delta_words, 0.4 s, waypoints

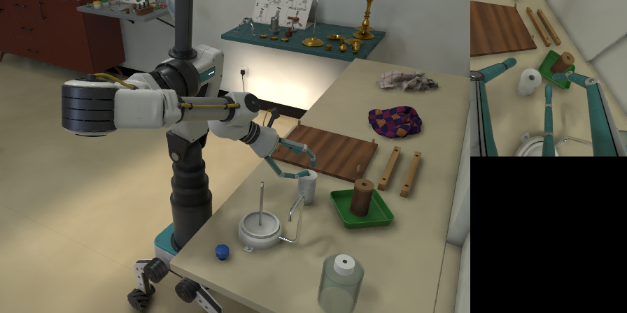R 207 651 943, 78 60 17, 21 0 -98, 60, tips 0 -78 200, 13 8 199, -14 8 199. Camera 806, 0 55 84, 100 0 0

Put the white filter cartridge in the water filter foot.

R right 13 down 84 away 13 tipaway 0t500500500i499500500m499500500
